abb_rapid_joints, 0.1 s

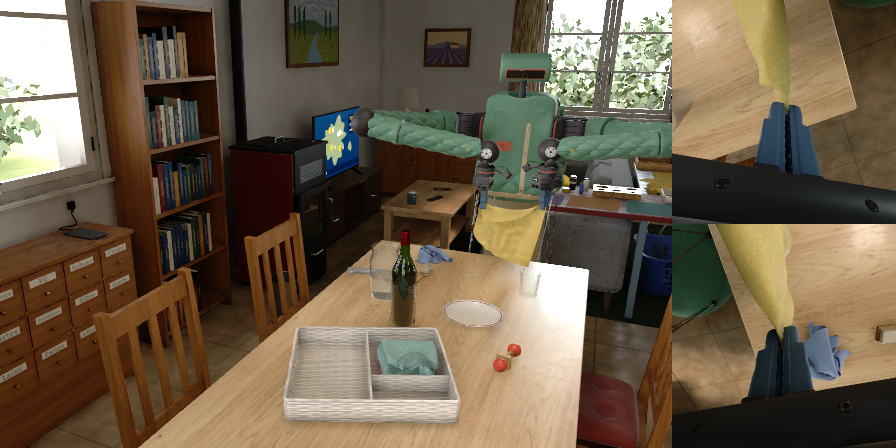R joints 98 37 -102 133 89 -81 4, 525 -46 237, 1 0 -100, 100 1 1, 2. L joints 100 54 -101 137 91 -83 -44, 530 173 259, 0 0 -100, -81 59 0, 2. Torso joints 695. Base. Camera 2655 321 811, -87 -40 -30, -42 91 0
T_ROB_R: MoveAbsJ [98.3,37.3,-101.9,132.9,89.3,-80.5,4.2], vmax, fine, tool0;
T_ROB_R: g_MoveTo 2.2;
T_ROB_L: MoveAbsJ [99.9,54.0,-101.3,136.7,91.1,-83.4,-43.8], vmax, fine, tool0;
T_ROB_L: g_MoveTo 2.0;
Set_torso [694.8];
Set_base [0.0,0.0,0.0];

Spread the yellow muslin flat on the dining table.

T_ROB_R: MoveAbsJ [99.2,38.7,-101.3,134.1,90.6,-81.1,3.8], vmax, fine, tool0;
T_ROB_R: g_MoveTo 2.4;
T_ROB_L: MoveAbsJ [102.1,52.7,-101.0,137.3,93.4,-83.6,-34.3], vmax, fine, tool0;
T_ROB_L: g_MoveTo 0.0;
Set_torso [692.3];
